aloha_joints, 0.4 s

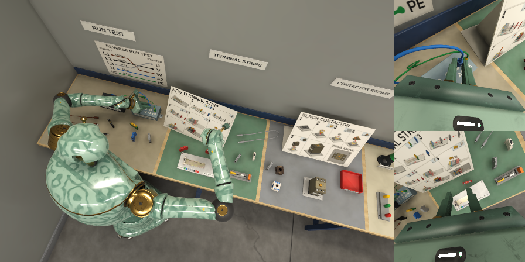R joints 109 65 -92 112 -119 93 -160, 489 -293 314, 36 13 -93, 3 -99 -13, 34. L joints 53 57 -71 113 -156 48 -155, 520 200 114, 64 -36 -68, -50 -87 0, 13. Torso joints 394. Base. Camera 44 -457 1415, 36 21 -91, 58 -82 4
[0.926, 1.001, -1.245, 1.976, -2.722, 0.843, -2.704, 0.11, 1.896, 1.133, -1.601, 1.959, -2.070, 1.630, -2.795, 0.31, 0.394, 0.000, 0.000, 0.000]

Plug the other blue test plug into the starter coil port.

[0.911, 0.991, -1.247, 1.957, -2.734, 0.826, -2.697, 0.00, 1.896, 1.133, -1.601, 1.959, -2.070, 1.630, -2.795, 0.31, 0.394, 0.000, 0.000, 0.000]
